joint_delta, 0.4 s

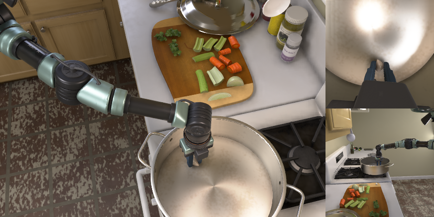R joints 12 87 -106 37 -79 78 -120, 638 61 62, -1 0 -100, -58 -81 0, 18. Torso joints 687. Camera 804 -307 971, -32 44 -84, 84 53 -4

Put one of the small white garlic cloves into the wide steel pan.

R495495500490499497496525
